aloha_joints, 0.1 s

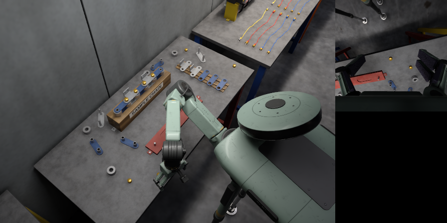R joints -5 113 -55 123 -50 103 -40, 297 298 184, 0 0 -100, 0 100 0, 120. Torso joints 597. Base. Camera -25 570 1259, 46 -36 -81, -62 -79 0
[-0.085, 1.978, -0.956, 2.150, -0.880, 1.798, -0.693, 1.00, 0.597, 0.000, 0.000, 0.000]

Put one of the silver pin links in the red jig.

[-0.087, 1.980, -0.957, 2.149, -0.879, 1.798, -0.691, 1.00, 0.597, 0.042, -0.032, -0.017]
